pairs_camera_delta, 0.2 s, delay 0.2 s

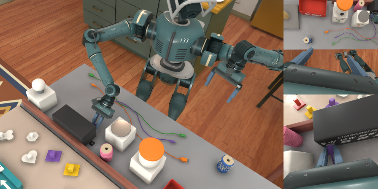R -243 160 1251, -46 87 19, -80 -50 33, 18. L 332 -14 1045, -32 76 57, -65 -61 45, 110. Base. Camera 1097, 12 -67 -73

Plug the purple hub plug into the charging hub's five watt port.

R: position x=-8 y=+7 z=-7 rotation rx=-0.4 ry=-0.1 rz=+0.2 grip=-11 | L: position x=-1 y=+1 z=+0 rotation rx=+0.1 ry=+0.0 rz=+0.0 | base forward=+0 left=+0 turn_left=+0.0
